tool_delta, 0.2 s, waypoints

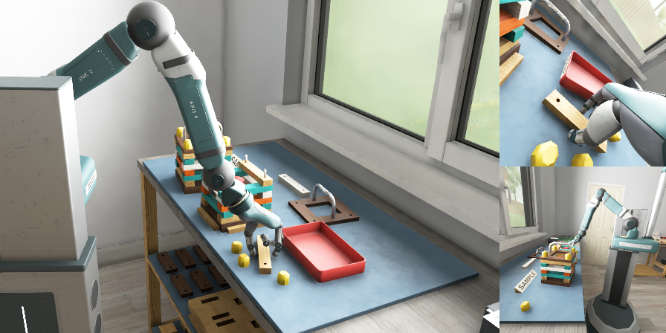R 57 686 1114, 0 100 -4, 100 0 3, 23, tips 15 20 124, 15 73 125, 7 44 74. Base. Camera 714, 1 38 92, 100 -3 0

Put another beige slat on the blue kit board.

R500500490500500500499t500500500i500501500m500500501 B500500500
